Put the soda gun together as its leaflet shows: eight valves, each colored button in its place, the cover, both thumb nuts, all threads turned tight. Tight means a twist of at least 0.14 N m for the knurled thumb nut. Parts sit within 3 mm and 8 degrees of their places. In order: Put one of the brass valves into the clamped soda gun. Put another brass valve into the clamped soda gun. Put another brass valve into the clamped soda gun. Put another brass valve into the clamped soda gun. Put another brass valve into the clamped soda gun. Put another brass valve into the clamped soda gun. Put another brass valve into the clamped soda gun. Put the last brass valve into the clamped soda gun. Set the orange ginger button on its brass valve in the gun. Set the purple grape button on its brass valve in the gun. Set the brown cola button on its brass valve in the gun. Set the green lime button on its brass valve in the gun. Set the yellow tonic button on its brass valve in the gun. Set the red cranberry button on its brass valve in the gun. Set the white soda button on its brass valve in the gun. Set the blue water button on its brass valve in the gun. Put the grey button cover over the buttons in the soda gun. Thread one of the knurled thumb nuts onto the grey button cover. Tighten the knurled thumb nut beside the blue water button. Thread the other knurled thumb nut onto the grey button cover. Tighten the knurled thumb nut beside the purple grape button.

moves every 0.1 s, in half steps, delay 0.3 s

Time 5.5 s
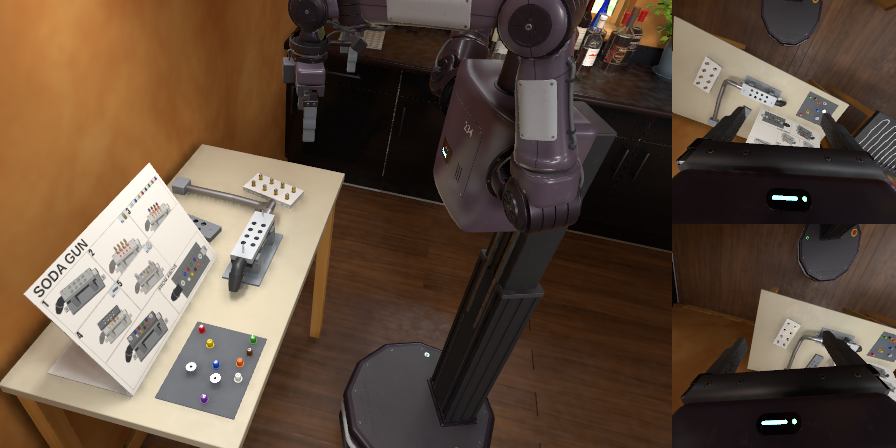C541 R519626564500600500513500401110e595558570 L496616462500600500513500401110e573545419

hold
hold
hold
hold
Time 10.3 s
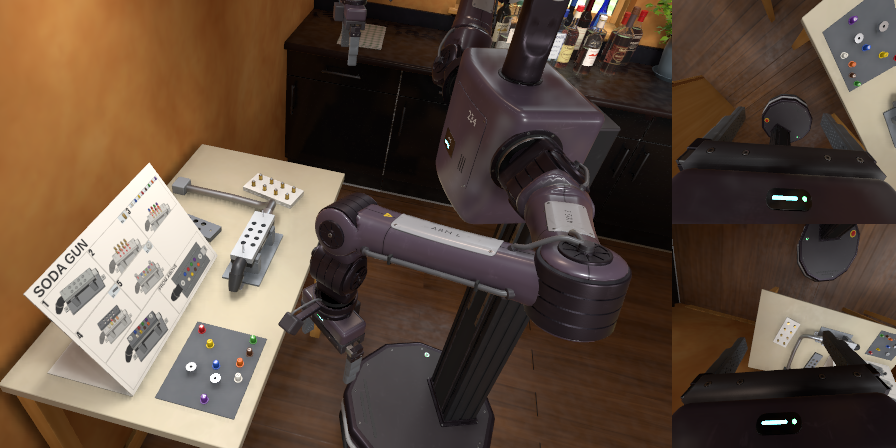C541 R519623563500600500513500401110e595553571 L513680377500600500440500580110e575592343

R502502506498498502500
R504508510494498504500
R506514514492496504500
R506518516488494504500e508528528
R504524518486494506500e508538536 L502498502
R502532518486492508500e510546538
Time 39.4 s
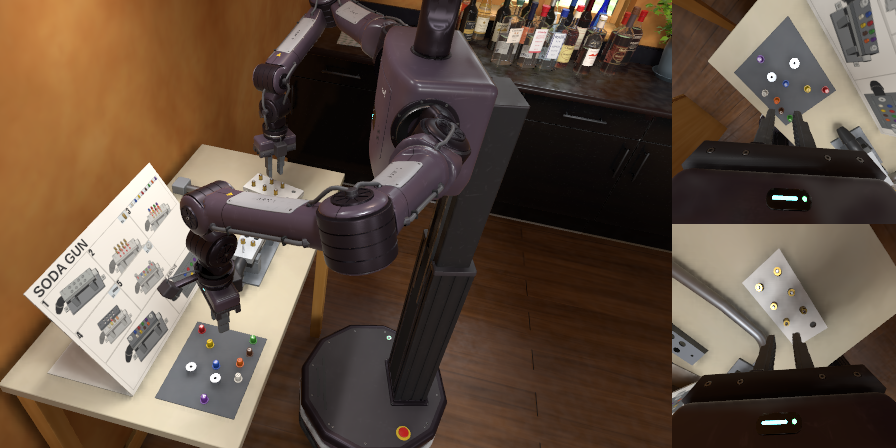C541 R474713551500600500585500553024e506606606 L461698404500600500447500585025e517598367

R504514500e498512500
hold
hold
hold
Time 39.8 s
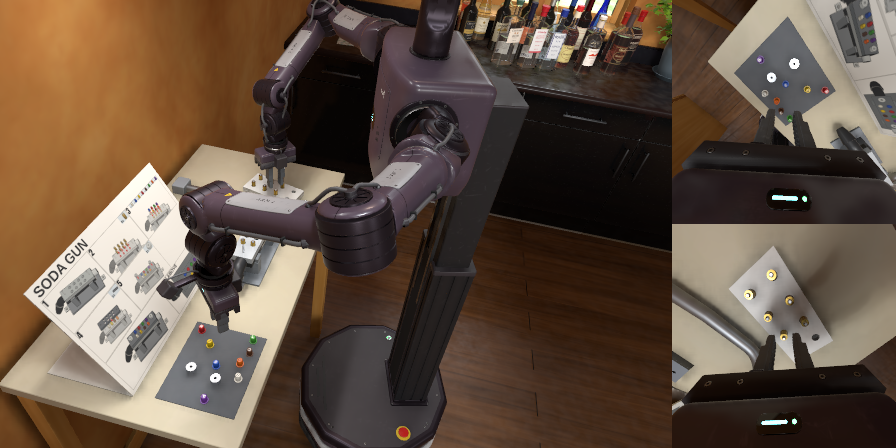C541 R474723552500600500585500553024e506613606 L460698404500600500447500585025e517598367

hold
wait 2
R502500498
R502500496
hold
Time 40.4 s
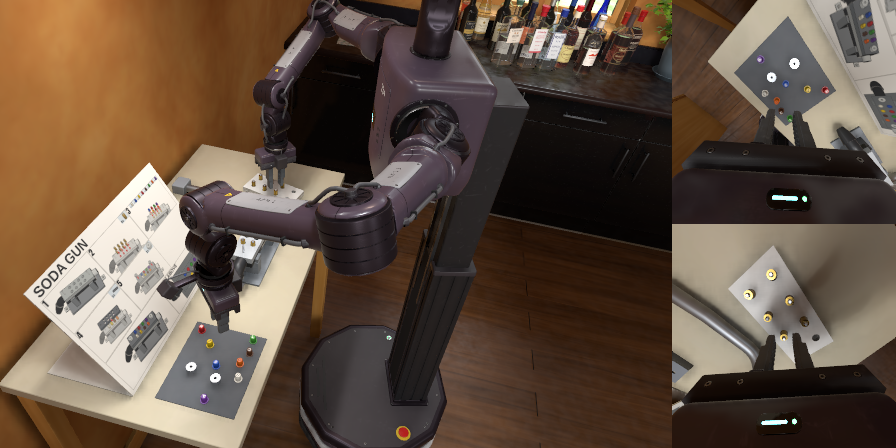C541 R474723552500600500585500553024e506613606 L460698404500600500447500585025e517598367

hold
hold
R502512500
R502524500
R502524502
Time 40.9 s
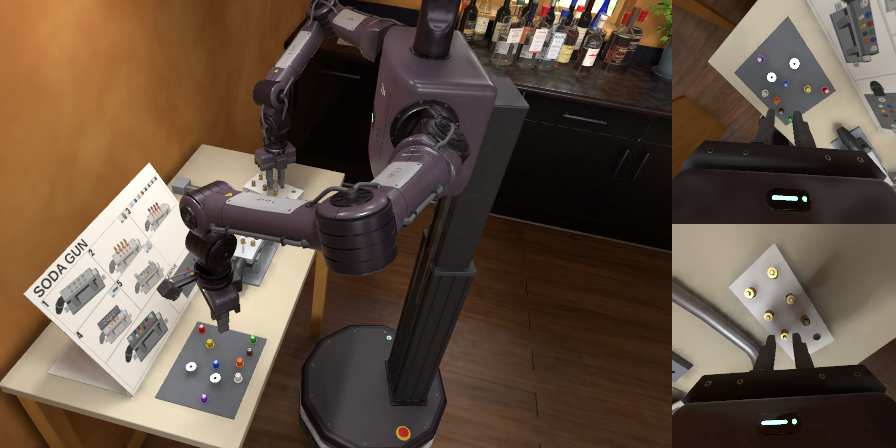C541 R474723551500600500585500553024e505613606 L460698404500600500447500585025e517598367

R502518500
R502510500
hold
hold
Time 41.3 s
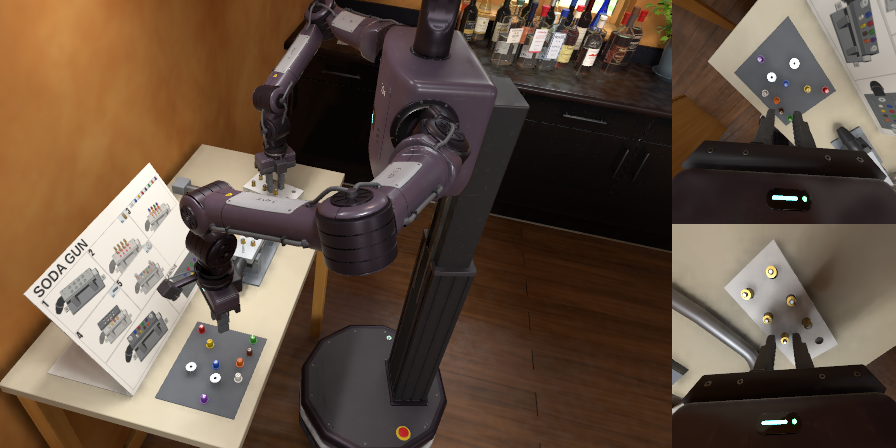C541 R474728551500600500585500553024e504615604 L460698404500600500447500585025e517598367

R502498502500500500476
hold
hold
hold
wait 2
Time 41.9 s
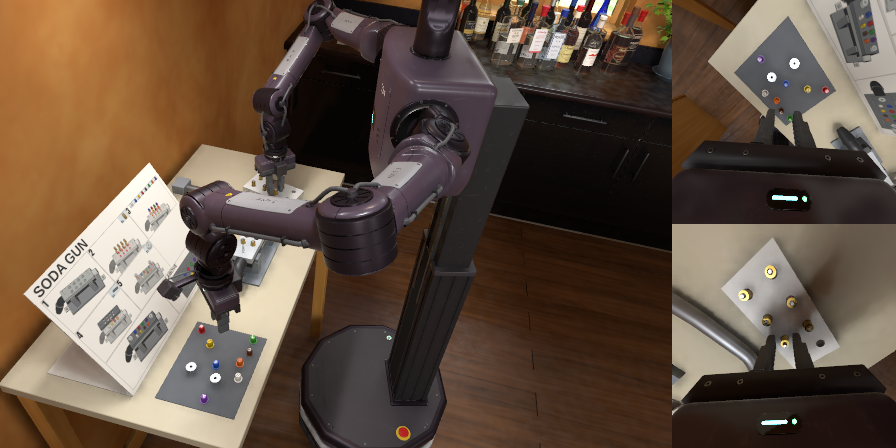C541 R474729552500600500585500553024e504615604 L461698404500600500447500585025e517598367

hold
hold
hold
hold
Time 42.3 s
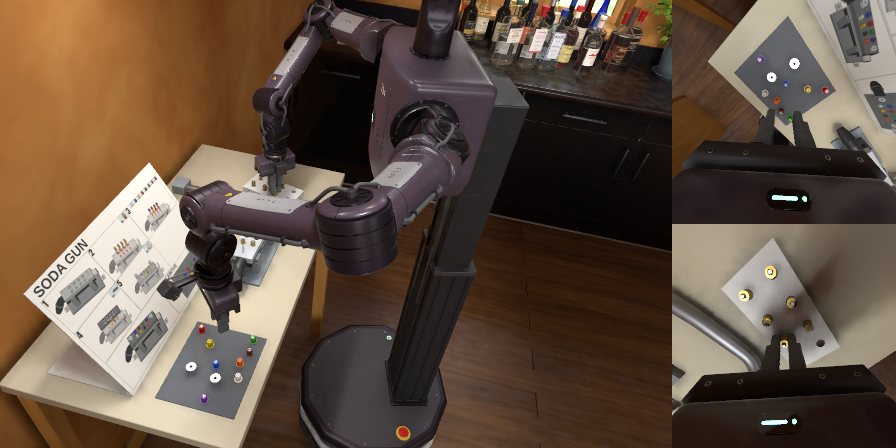C541 R474729552500600500585500553011e504615604 L460698404500600500447500585025e517598367

R502480500
R502456500
R502430498
R503412494500500500500
R500410482e504466502 Le496500502
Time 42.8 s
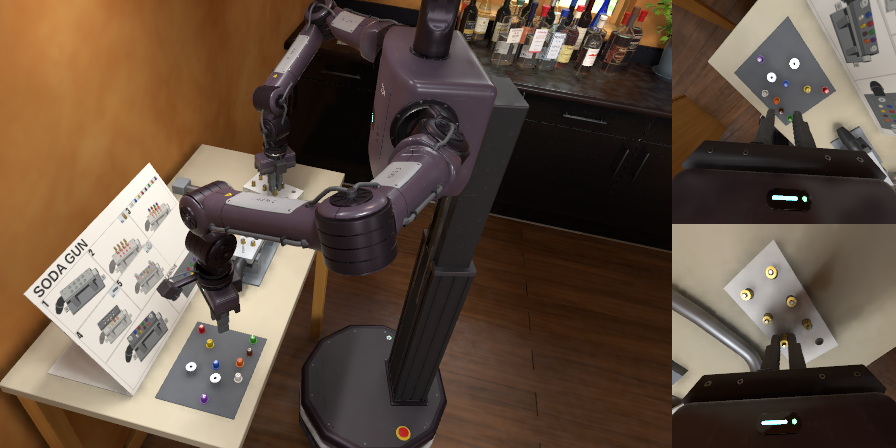C541 R474726552500600500585500553011e504615605 L460698404500600500447500585025e517598367

R499420470e485470489
R498444454e468478479
R494468436e446482461
R493486420
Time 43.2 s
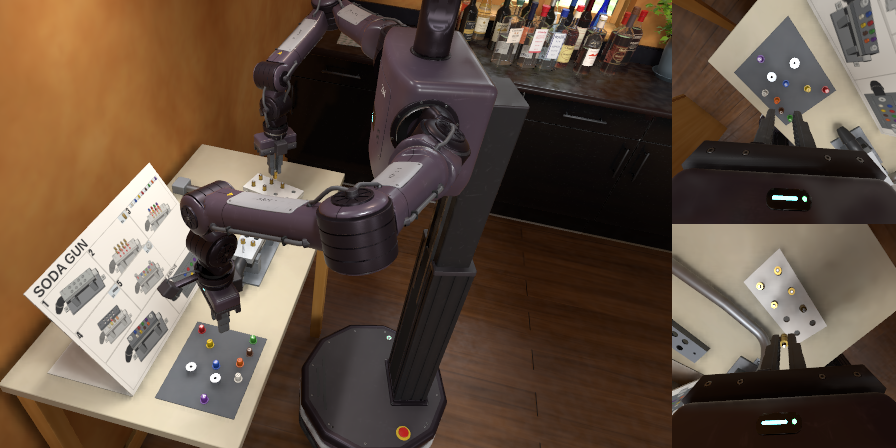C541 R474705548500600500585500553011e507607607 L461698404500600500447500585025e517598367

R492494406
R493498400
R495500402
R496500404
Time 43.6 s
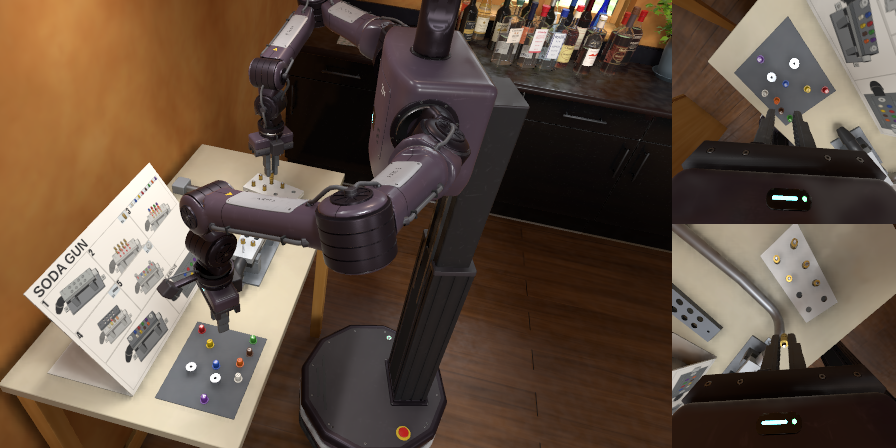C541 R472701531500600500585500553011e493605595 L460698404500600500447500585025e517598367

R493498402e447488404
R493498402e455476400
R492498404e465490405
R494500414e476506414
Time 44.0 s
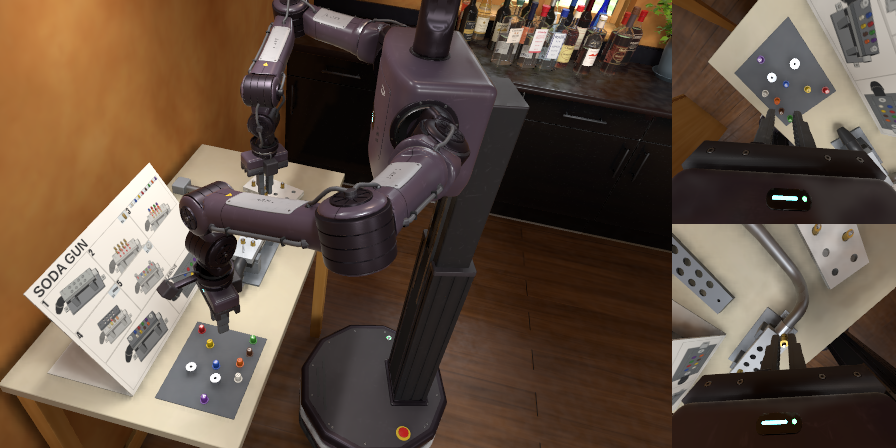C541 R470701508501600500585499553011e480605576 L460698404500600500447500585025e517597367

R495500424e483508425
R497512448
R499524470
R501528490
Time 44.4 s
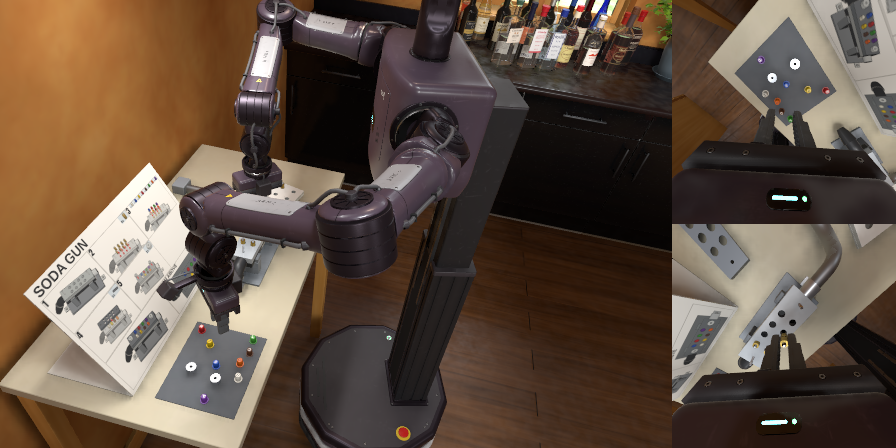C541 R469702488500600501585499553011e474604556 L460698403500600500447500585025e517598367

R500524500
hold
R502502502
hold
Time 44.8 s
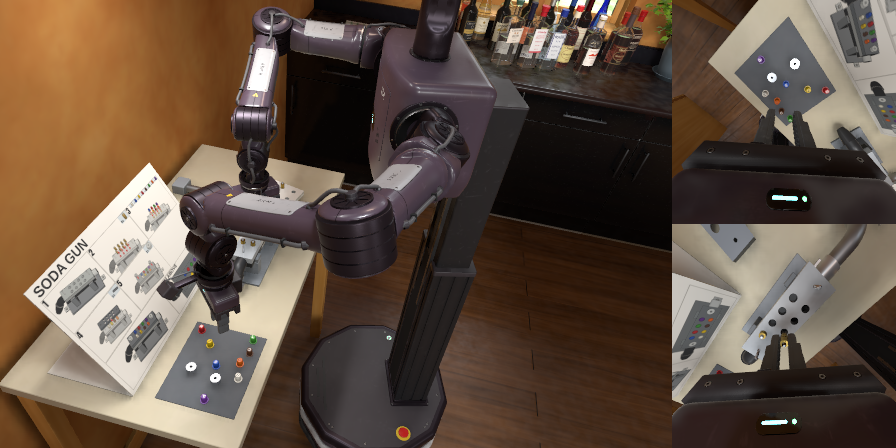C541 R468707484500600500585500553011e473607551 L460698404500600500447500585025e517598367

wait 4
R502498504
R503498506
hold
hold
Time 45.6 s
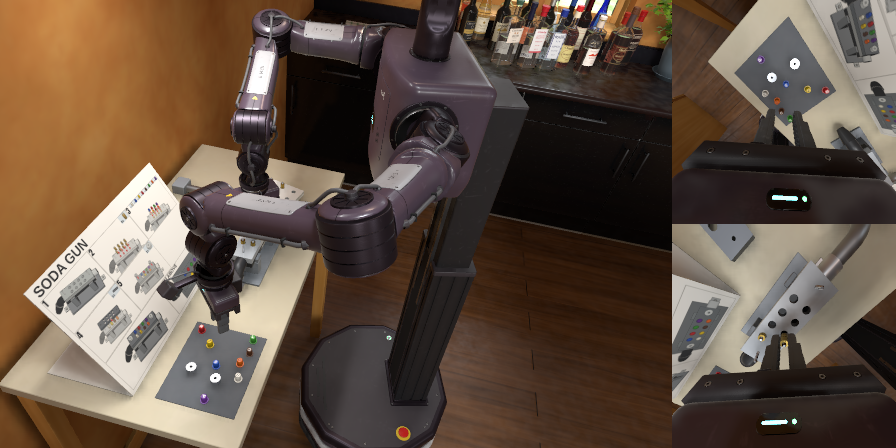C541 R468708484500600500585500553011e473608551 L460698404500600500447500585025e517598367

hold
R502506500
R502514498
R502520500
R502522502
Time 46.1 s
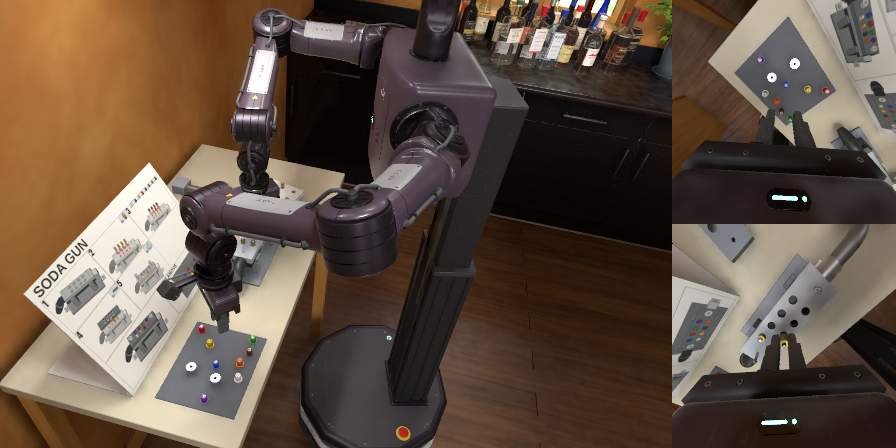C541 R468708484500600500585500553011e473608552 L460698404500600500447500585025e517598367

R502518502
R502512502
hold
hold
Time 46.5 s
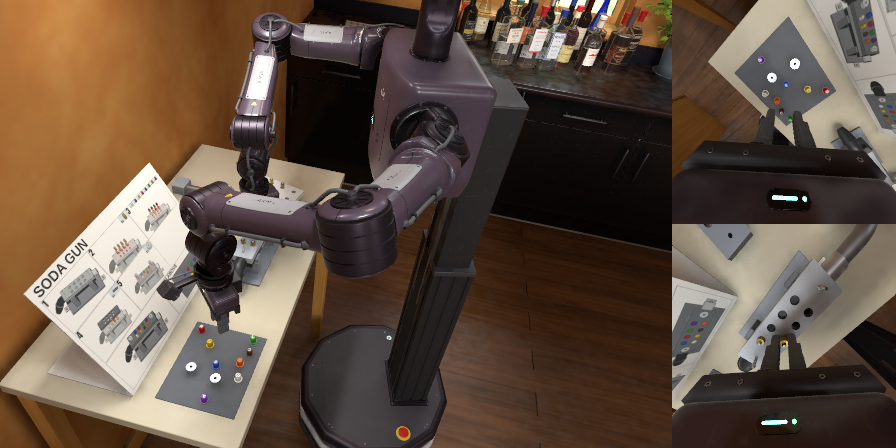C541 R468712484500600500585500553011e473611550 L460698403500600500447500585025e517598367

hold
R502500502500500500510
R502500502500500500508
hold
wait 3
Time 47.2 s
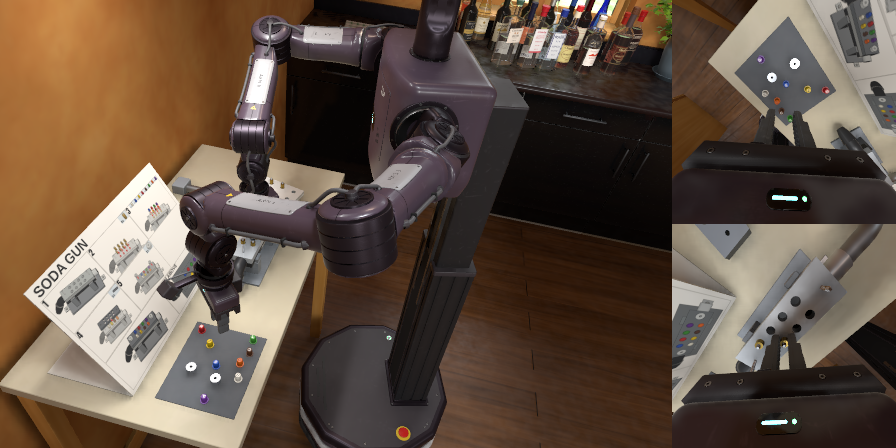C541 R468714484500600500585500553011e473612550 L461698404500600500447500585025e517598367

hold
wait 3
R502478504
R503458506500500500505
R505458516
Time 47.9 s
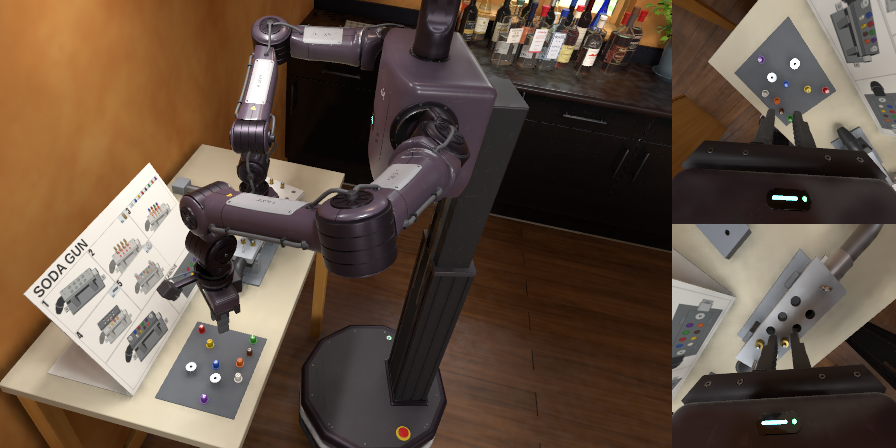C541 R468714484500600500585500553019e473612550 L461698404500600500447500585025e517598367

R507468534
R509480559e509480555
R511494583e516486573
R515500599e524490588
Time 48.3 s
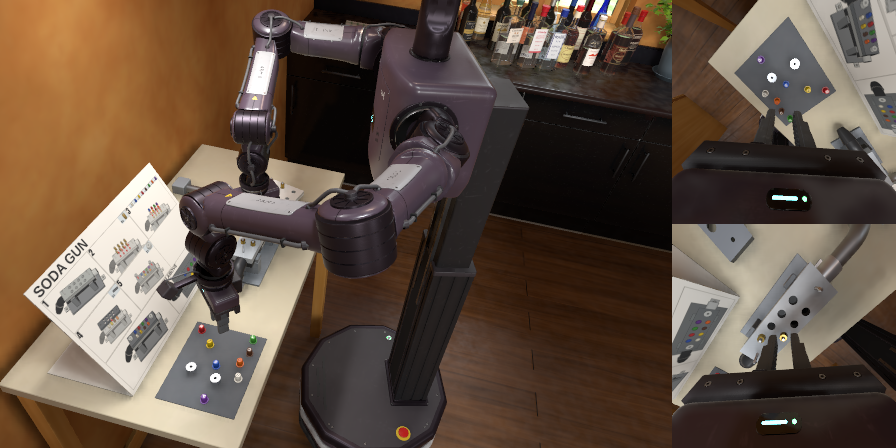C541 R469706486500600500585500553019e474607555 L460698403500600500447500585025e517598367

R517500605500500500500e534492593 Le494500503
R517500603e542494593
R519500603500500500500e550494590
R515496603
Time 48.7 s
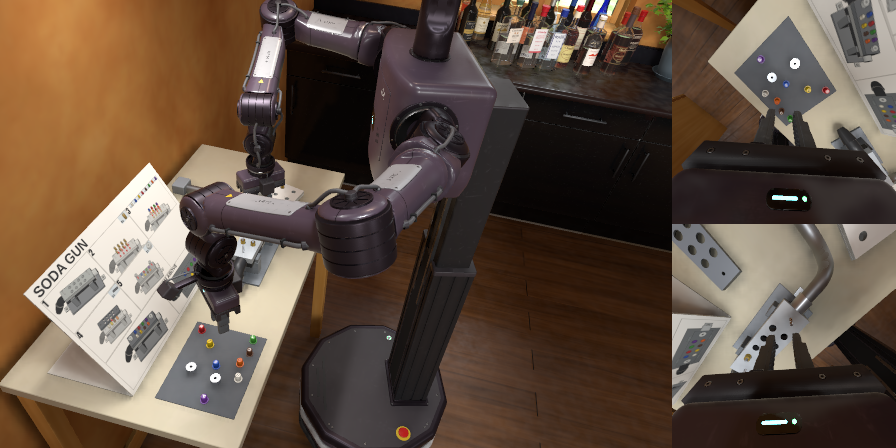C541 R471705505500600500585500553024e479604574 L460698404500600500447500585025e517597367

R517500605
R517500605
R515500603
R515502597
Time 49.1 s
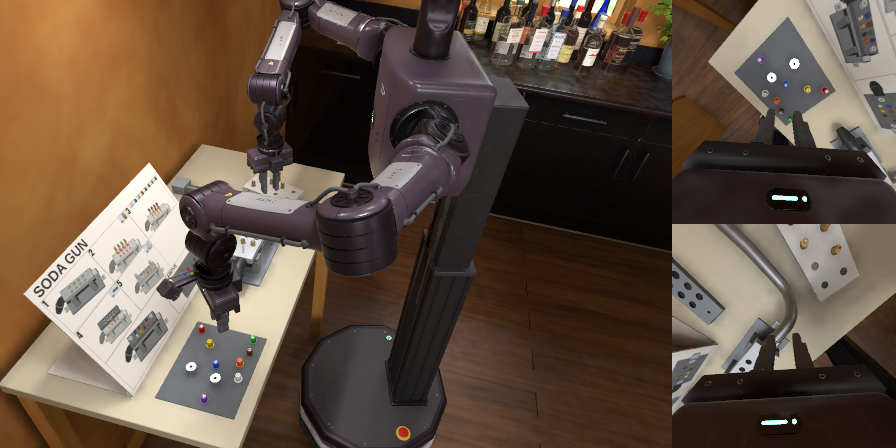C541 R474705528500600500585500553024e493603595 L461698404500600500447500585025e517598367

R514508589
R512526571
R511544553
R507560534
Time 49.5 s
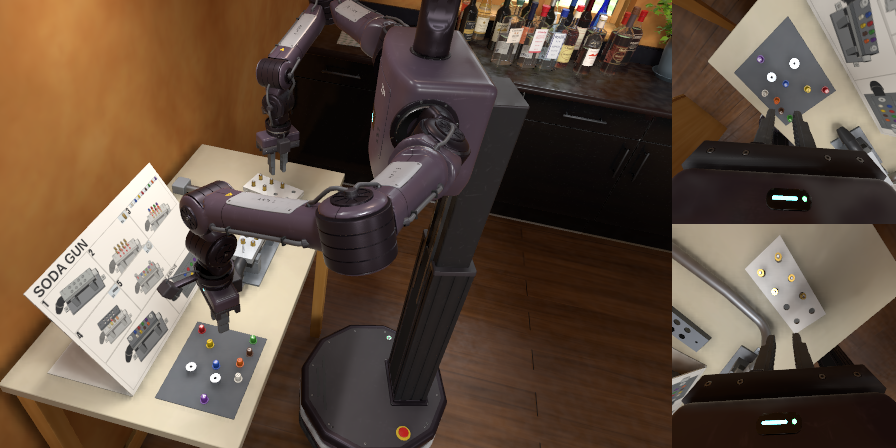C541 R477705547500600499585500553024e508605607 L461698404500600500447500585025e517598367

R504566518e493526495
R501552506e490528495
R502532500
R502514500
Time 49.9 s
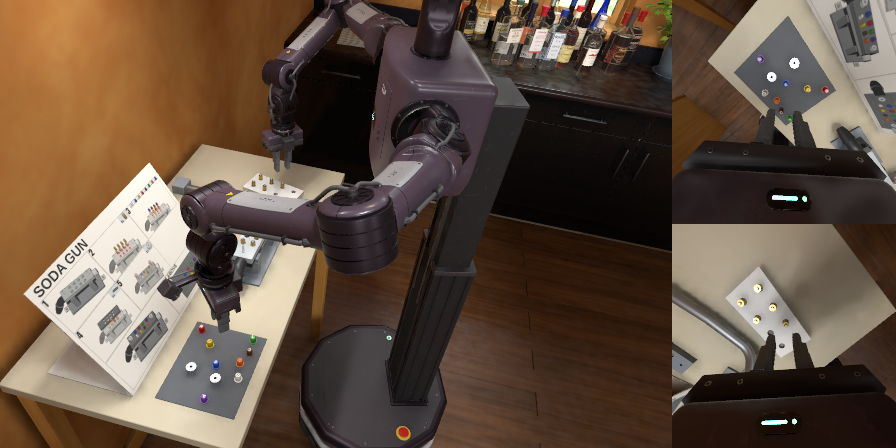C541 R479717560500600500585500553024e516610612 L461698404500600500447500585025e517598367

hold
hold
hold
hold
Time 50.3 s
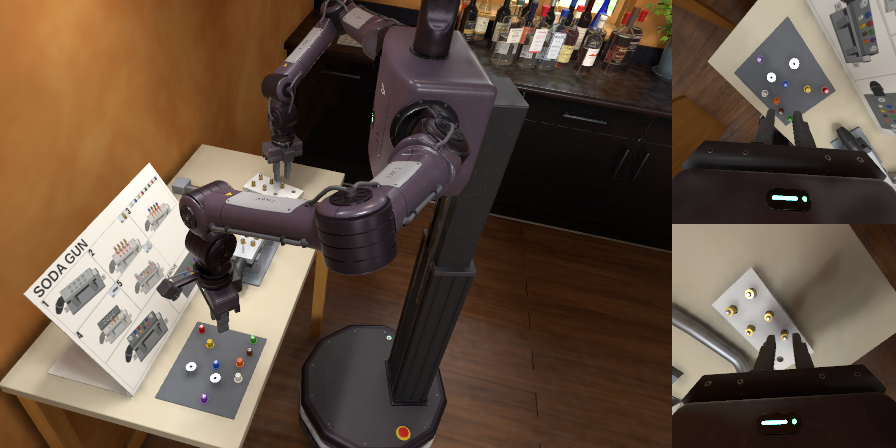C541 R478723561500600500585500553024e515613611 L460698404500600500447500585025e517598367

hold
hold
R504498498
hold
R502500498
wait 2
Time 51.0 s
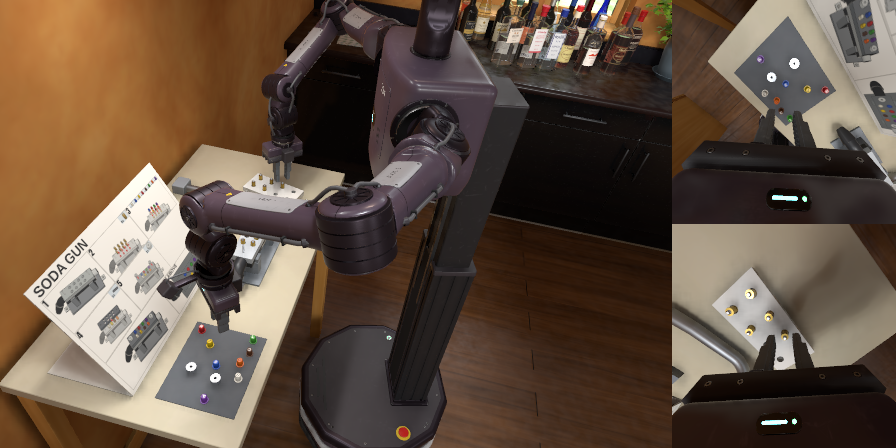C541 R479723561500600500585500553024e515613611 L460698404500600500447500585025e517598367

R502512502
R502526502
R502526502
R502518500
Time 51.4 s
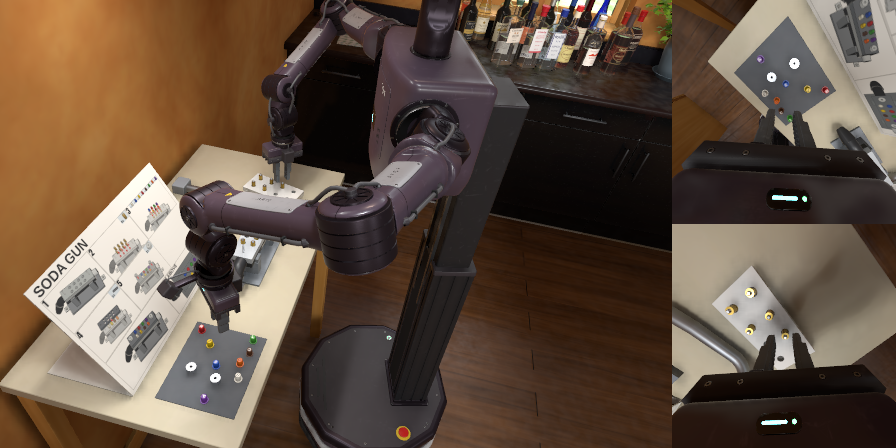C541 R478723560500600500585500553024e515613611 L460698404500600500447500585025e517598367

R502508500
hold
hold
R502498500500500500476
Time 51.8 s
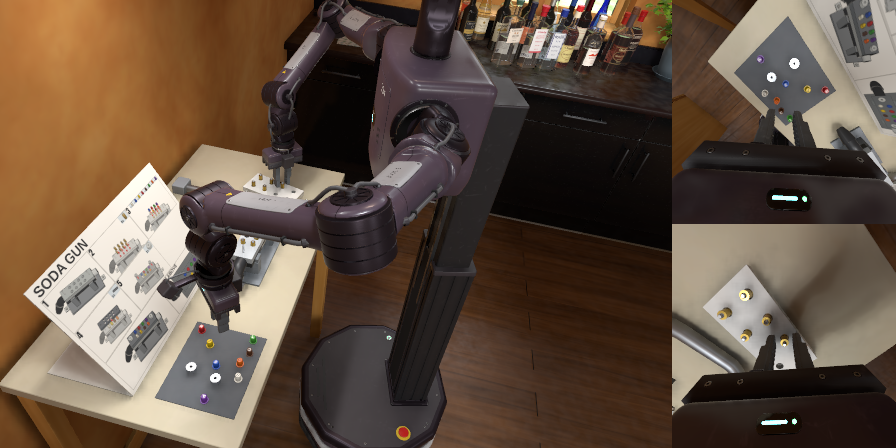C541 R479728560500600500585500553024e513615610 L460698404500600500447500585025e517598367

hold
hold
hold
hold
hold
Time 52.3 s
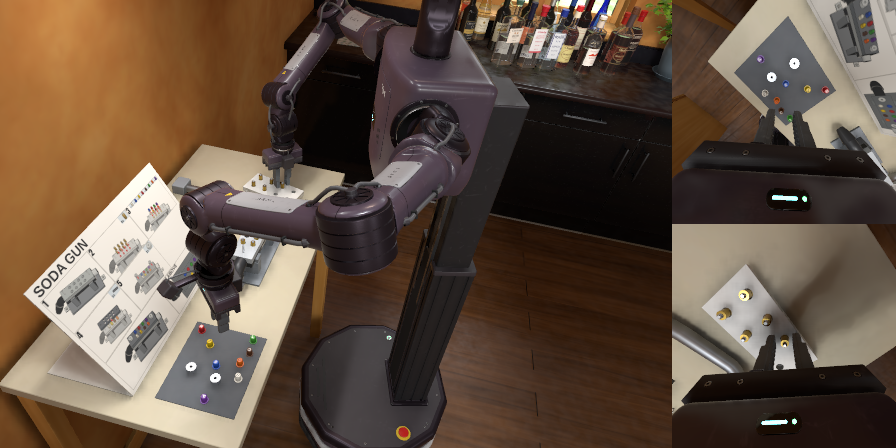C541 R479729560500600500585500553024e513615610 L460698404500600500447500585025e517598367

hold
hold
R502476502
R502450500
R502424496
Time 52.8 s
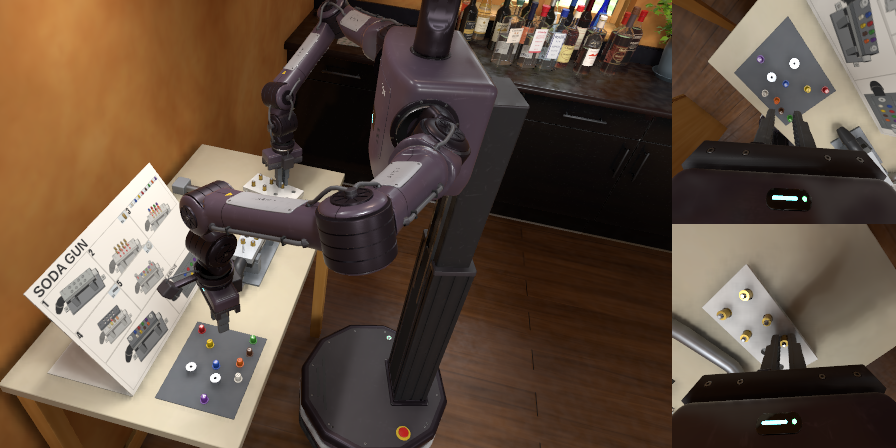C541 R479729560500600500585500553011e513615610 L460698404500600500447500585025e517598367

R501406492
R498408478
R493424462
R487452443e445480473
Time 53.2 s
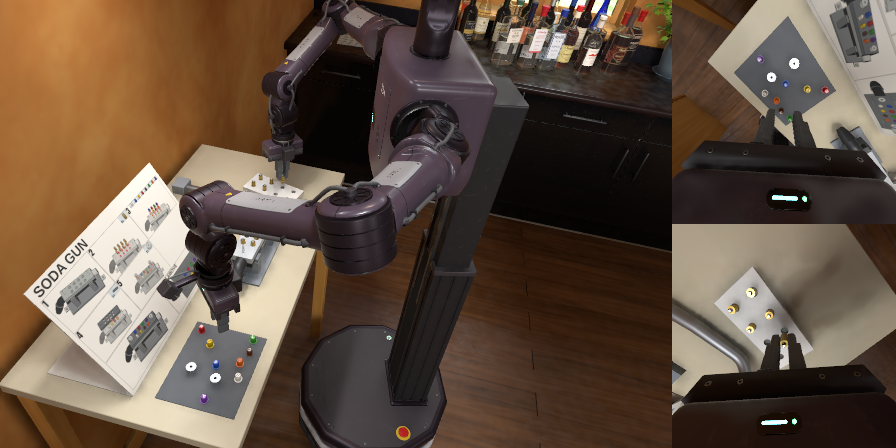C541 R478716560500600500585500553011e518611613 L460698404500600500447500585025e517598367

R483476423e422484457
R480490407e409486442
R479496397
R481498395
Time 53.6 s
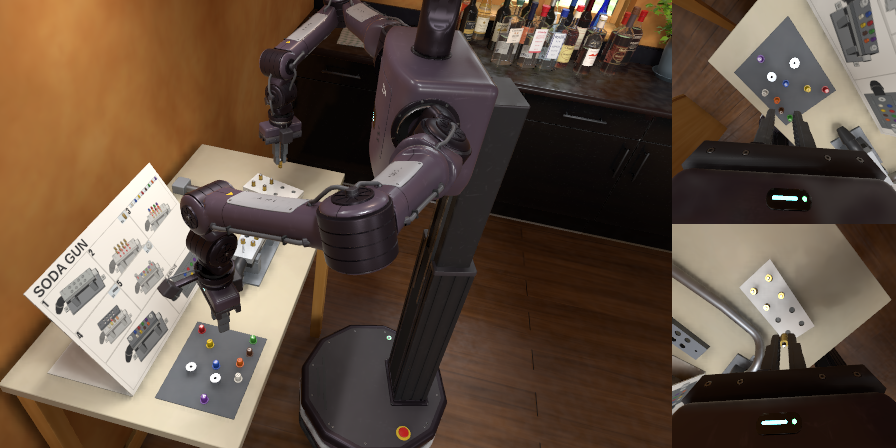C541 R477702552500600500585500553011e513608611 L461698404500600500447500585025e517598367

R481498395
R479498395e430500410
R479498395e437484401
R479498397e447482398
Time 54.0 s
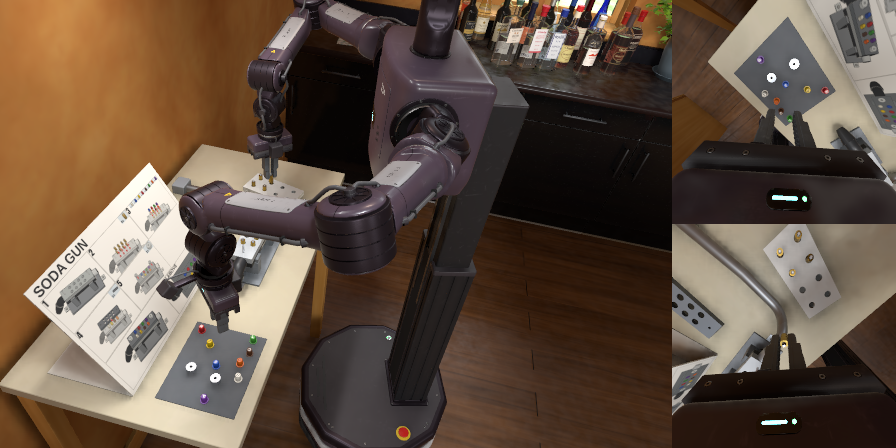C541 R471701527500600500585499553011e489606590 L460698404500600500447500585025e517598367

R479498397e457494399
R479500403e467492404
R482500415e478486408
R487510439e488496429
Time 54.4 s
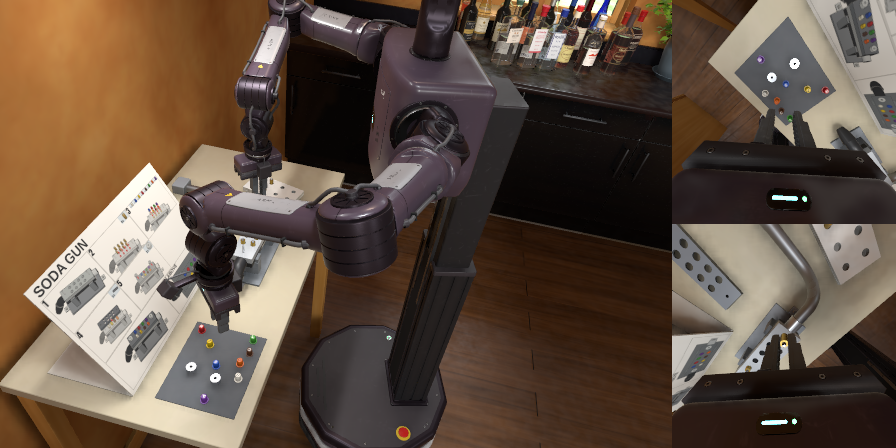C541 R466701504500600500585499553011e477604568 L460698404500600500447500585025e517598367

R493522462
R497526484
R500524498
R502516504
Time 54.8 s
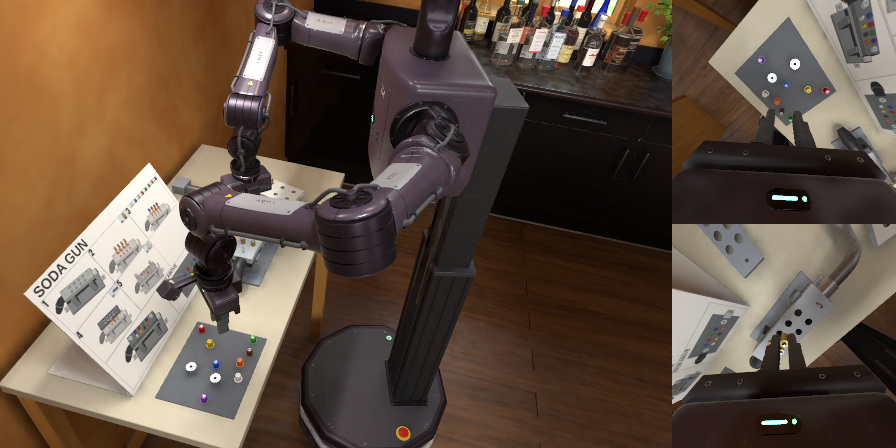C541 R462702488500600501585499553011e474602554 L460699403500600500447500585025e517598367

hold
hold
hold
hold
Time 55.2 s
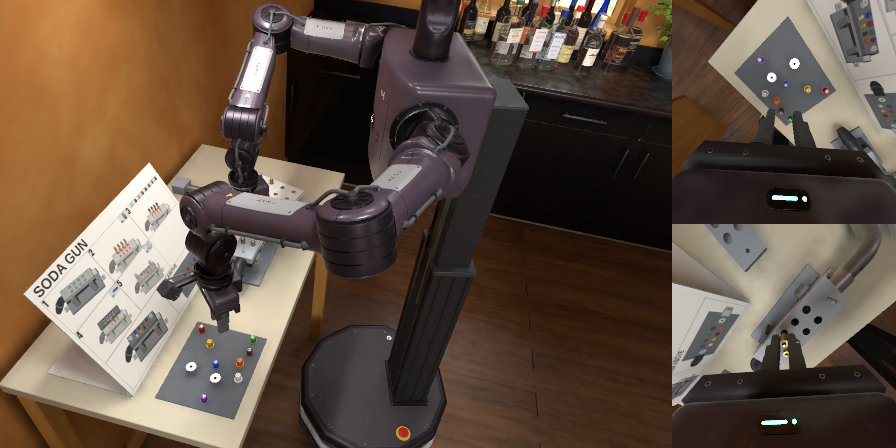C541 R462708485500600500585500553011e473606551 L460698404500600500447500585025e517598367

hold
hold
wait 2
R502498504
hold
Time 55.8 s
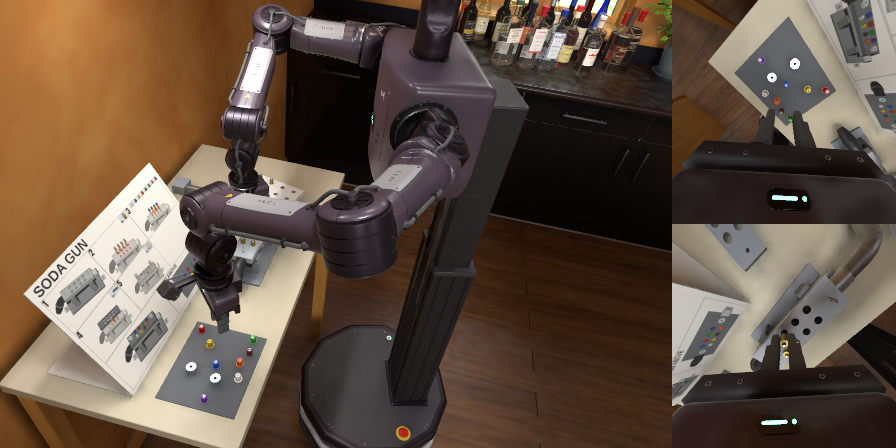C541 R462708485500600500585500553011e473606551 L460698404500600500447500585025e517598367

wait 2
R502506502
R502514502
R502520502
R504522502
R504520504
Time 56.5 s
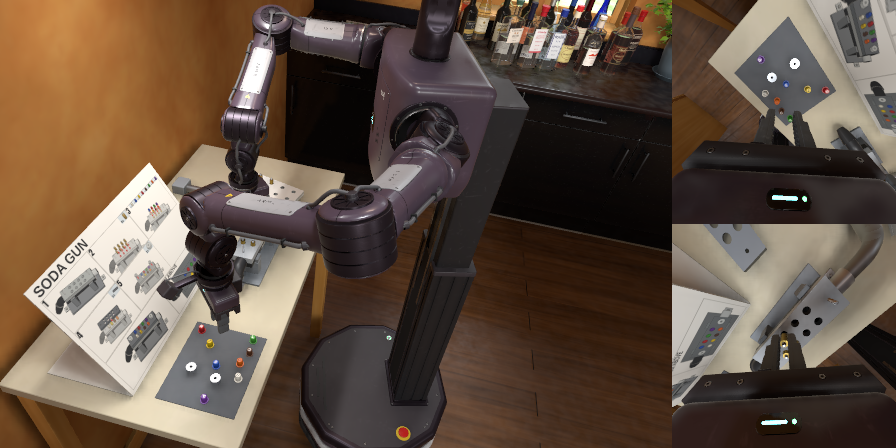C541 R462709485500600500585500553011e473607551 L460698404500600500447500585025e517598367

R502512504
R502504502
hold
R502500502
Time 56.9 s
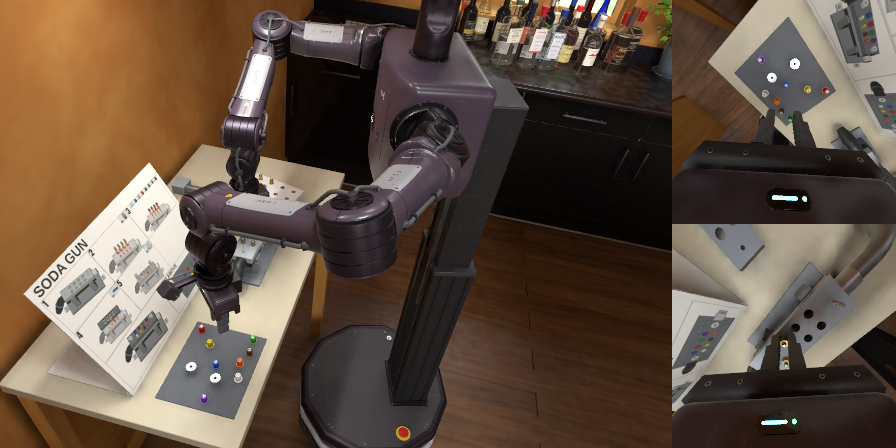C541 R462713486500600500585500553011e473609550 L460698404500600500447500585025e517598367

hold
R502500502500500500510
R502500502500500500508
hold
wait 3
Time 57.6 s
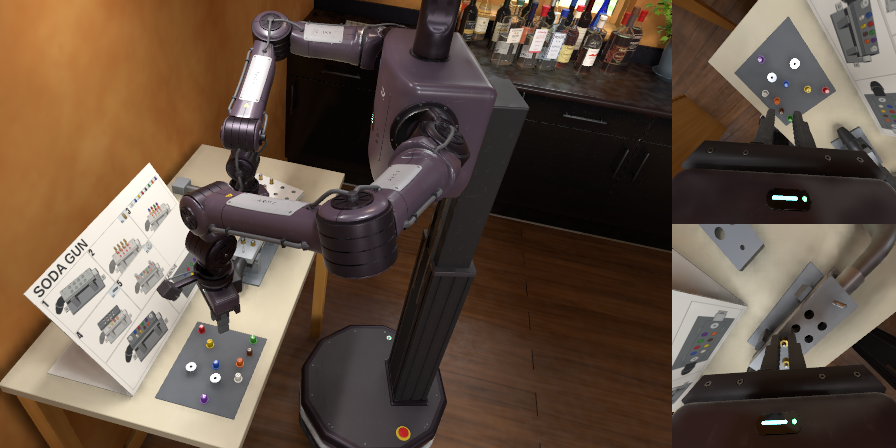C541 R462714486500600500585500553011e473609550 L460698404500600500447500585025e517598367

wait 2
R502478504
R503458506500500500505
R502456518
R505468538
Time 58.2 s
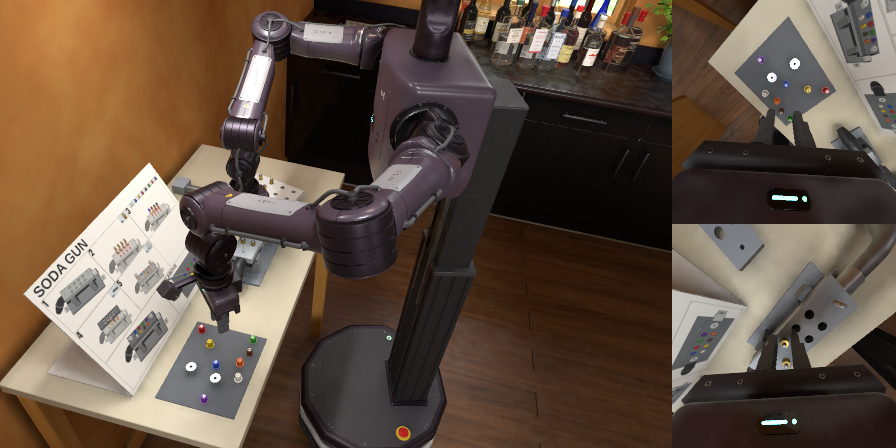C541 R462714485500600500585500553019e473609550 L460698404500600500447500585025e517598367

R506482566
R506494592e519482575
R507500606
R508500608
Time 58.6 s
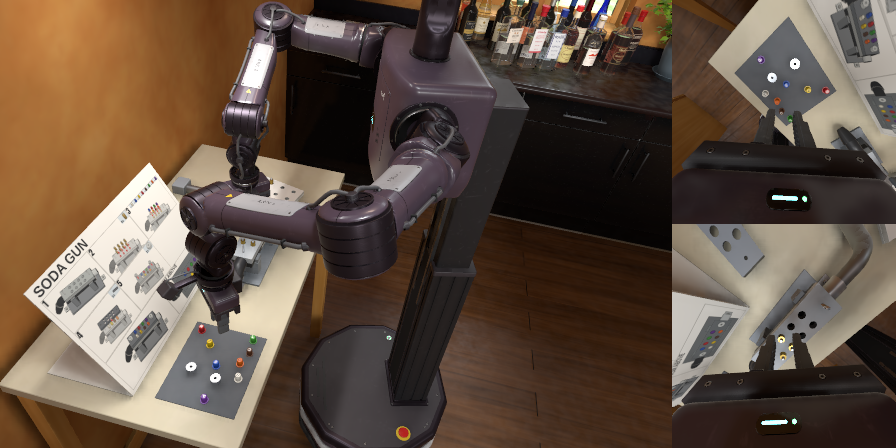C541 R462706489500600500585500553024e474605556 L461698403500600500447500585025e517598367

R508498610
R508498610
R508500610e556492583
R508500608e559494575
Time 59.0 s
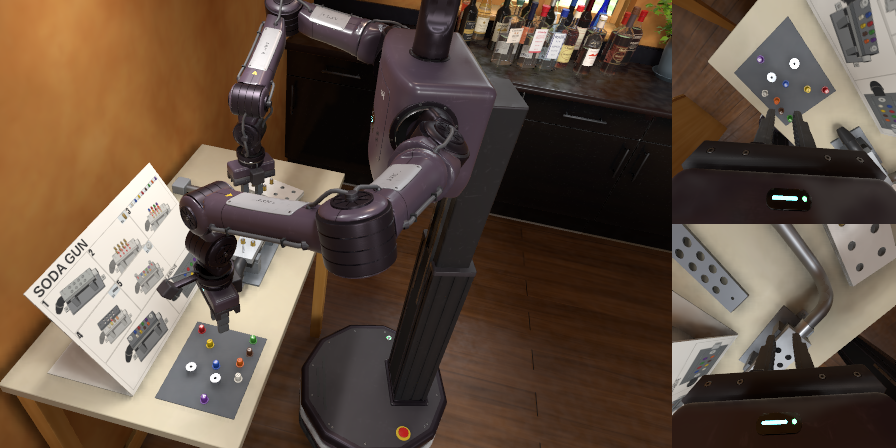C541 R463705511500600500585500553024e480602575 L460698404500600500447500585025e517598367

R507502604
R509506600500500500500e566520564
R507522582
R505542562
